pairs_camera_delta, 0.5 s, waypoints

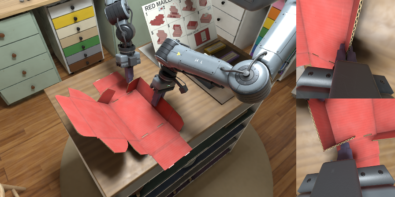R -81 -80 997, 4 90 44, -81 28 -51, 0. L 33 15 964, -29 76 58, 74 -20 64, 7. Base. Camera 787, 0 -63 -78

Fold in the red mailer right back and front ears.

R: position x=+44 y=+32 z=-4 rotation rx=-3.1 ry=+2.3 rz=-2.4 grip=+1 | L: position x=+2 y=+2 z=+3 rotation rx=+0.3 ry=+0.7 rz=+0.2 grip=-7 | base forward=+0 left=+0 turn_left=+0.0
